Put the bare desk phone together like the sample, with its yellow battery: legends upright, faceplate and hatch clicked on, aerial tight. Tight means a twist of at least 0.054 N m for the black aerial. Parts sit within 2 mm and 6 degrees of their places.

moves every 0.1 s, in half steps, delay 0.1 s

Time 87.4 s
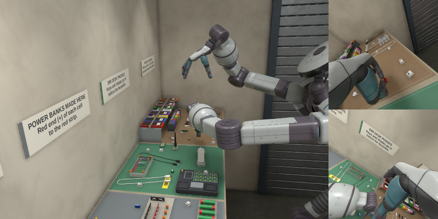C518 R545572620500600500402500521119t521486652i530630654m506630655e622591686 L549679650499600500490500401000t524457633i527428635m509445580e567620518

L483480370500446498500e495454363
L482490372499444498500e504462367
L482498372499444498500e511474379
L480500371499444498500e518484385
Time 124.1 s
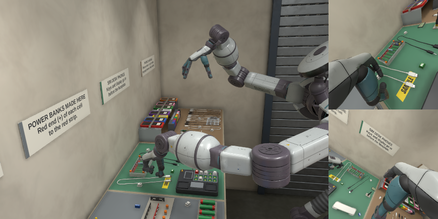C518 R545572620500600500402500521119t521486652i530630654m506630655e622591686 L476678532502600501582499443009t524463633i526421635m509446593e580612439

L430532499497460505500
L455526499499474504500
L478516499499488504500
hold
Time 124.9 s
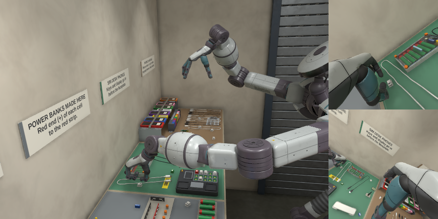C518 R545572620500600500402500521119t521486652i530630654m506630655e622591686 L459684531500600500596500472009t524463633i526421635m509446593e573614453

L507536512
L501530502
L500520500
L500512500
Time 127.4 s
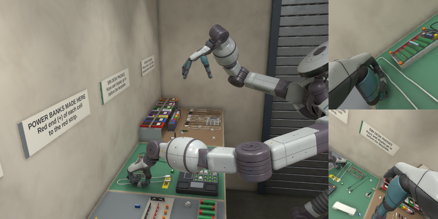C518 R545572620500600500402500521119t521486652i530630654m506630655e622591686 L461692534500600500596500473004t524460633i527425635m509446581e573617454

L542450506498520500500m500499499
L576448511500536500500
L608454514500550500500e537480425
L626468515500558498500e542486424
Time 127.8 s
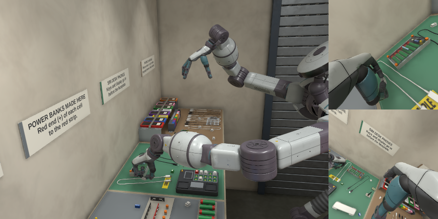C518 R545572620500600500402500521119t521486652i530630654m506630655e622591686 L469682535499600499591500459005t524460633i527425635m509444579e576613446

L631480518501560496500e539496433
L631490520501560496500e537506443
L629488520501562496500e535504451
L631490518501562496500e531504458
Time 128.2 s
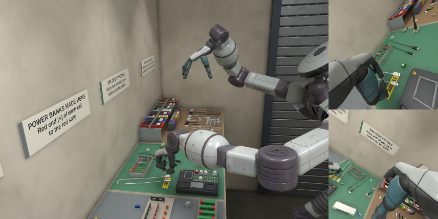C518 R545572620500600500402500520119t521486652i530630654m506630654e622591686 L497677539498600499565500424005t524460633i527425635m509444579e585612431

L633494519501562496500e524508469
L633498521501562496500e521510474
L629502520501562496500e514514485
L615516516500556494500e511520488
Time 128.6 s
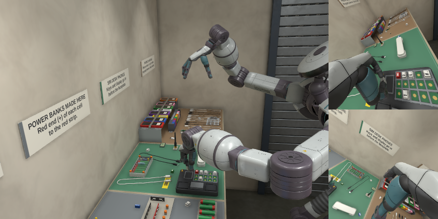C518 R545572620500600500402500520119t521486652i530630654m506630655e622591686 L526675542498600499525500403005t524460633i527425635m509444579e591613422

L598524514501546496500e505518497
L573524512501534496500
L551520509499524496500
L528510505499514496500
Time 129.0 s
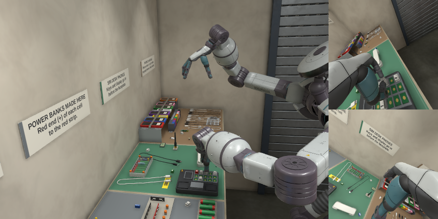C518 R545572620500600500402500521119t521486652i530630654m506630655e622591686 L547679545498600500491500400005t524460633i527425635m509444579e593616420

hold
hold
hold
L500510500500502500500
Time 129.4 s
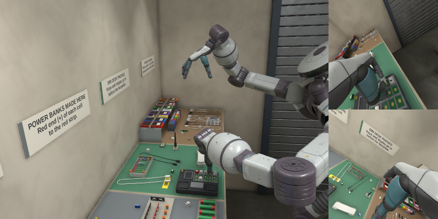C518 R545572620500600500402500521119t521486652i530630654m506630654e622591686 L551680546500600499484499401005t524460633i527425635m509444579e593617421

L502518499
L502520499500502500500
L500516500
L498512501
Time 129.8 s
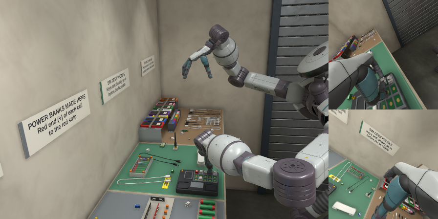C518 R545572620500600500402500521119t521486652i530630654m506630655e622591686 L551683545500600499483499401005t524460633i527425635m509444579e593619421

L500508500
L500504500
L500502500
hold
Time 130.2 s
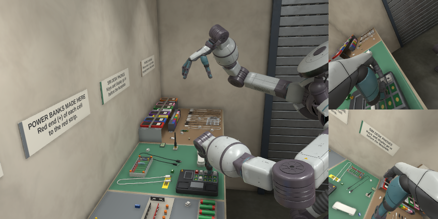C518 R545572620500600500402500521119t521486652i530630654m506630655e622591686 L551685546500600499483499401005t524460633i527426635m509444579e593619421

hold
Rm500499500
Ri497500500m500482500
Ri494500500m501443481
Ri493500499m502433457
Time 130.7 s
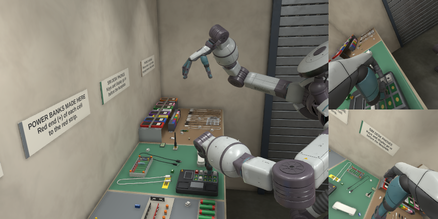C518 R545572620500600500402500521112t521486652i527629653m506608653e622591686 L551685546500600499483499401005t524460633i527426635m509444579e593620421

Ri494500499m502446442
Rm502477456
Ri499500500
hold
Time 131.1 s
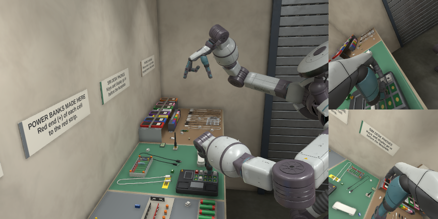C518 R545572620500600500402500521086t521486652i521629653m508555596e622591686 L551685546500600499483499401005t524460633i527426635m509444579e593620421

hold
Rm500500499
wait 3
R499504498i500497501
R491524487t500504501i500490502e510490509 Lt500498499i500502499
R480552474t500507502i500487502e518480517 Lt500501500i500499500
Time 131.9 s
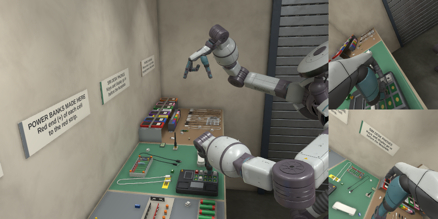C518 R545572620500600500402500521085t521486652i522629653m508555593e622591686 L551685546500600499483499401005t524460633i527426635m509444579e593620421

R470578462t500510501i500486501e521476515 Le500498500
R463598452t500511501i500489500e503498503 L500498500t500501500
R457608448t500511500i500489500e484528490 L500490500t500502500i500498500
R456610446t500510500i500489496e472548481 L496476499t500502500i500498500
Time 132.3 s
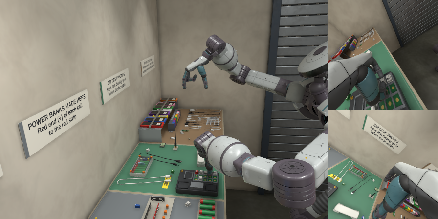C518 R539587612500600501402500521067t522497654i522612655m508555593e625588688 L551685546500600499483499401006t524461633i527425635m509444579e593619421

R458606446500494502500t500510500i501489490e470554478 L489454495500496500500i499496500m500501506
R460606445500482502500t500509499i502490485e476554482 L480434491500490500500m500500507e504470491
R460610447498464500500t500509495i502491484e484562488 L465412483500482500500m500500507e505462489
R460604447498450501500t501510489i502491490e490566491 L444390476500474500500m500500507e507452489
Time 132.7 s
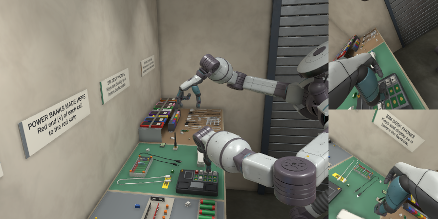C518 R528614599501600501401500511044t522510653i523596643m508555593e618601683 L548673544500600500488499401010t524463633i526421636m509445585e593613420

R459610449498440501500t502510484i501497495e492572490 L437388470500470500500m500501506e504454493
R458608446498436501500t502509484i501497499e489568485 L433386469500468500500m500501505e506454493
R458608446498436501500t501509490i500498500 L435388470500468500500m500500503e503456497
R458606446498436501500t499501501i500496499 L435386472500470500500e500454502
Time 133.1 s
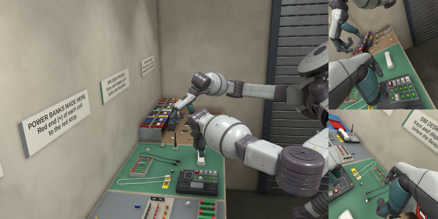C518 R519637587501600501406501467029t524523636i525590635m508555593e614616679 L534648538500600500511500401010t524463633i526420636m509446592e594603418

R457608448498434501500t500509501i502488496m500500497e475580451 L435386472500472500500e496452509
R457608448498434501500t500499498i500499500m500499500 L435384472500476500500e492450515
R458608446498436501500t501501496m500500501 L435386472500484502500
R458604446498438501500t501499497i499506502 L437390472
